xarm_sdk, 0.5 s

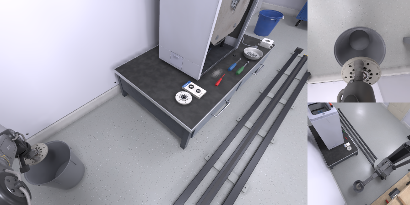R 691 -10 382, 0 0 -100, 0 100 0, 0. Base. Camera 100 -205 1101, 43 -46 -77, -75 -66 -2
arm.set_servo_cartesian([691.5, -10.4, 381.6, -180.0, -0.2, -180.0])
arm.set_gripper_position(0)
base.move(0.0, 0.0, 0.0)

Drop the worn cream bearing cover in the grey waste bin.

arm.set_servo_cartesian([683.0, -7.6, 274.1, -180.0, 0.0, -180.0])
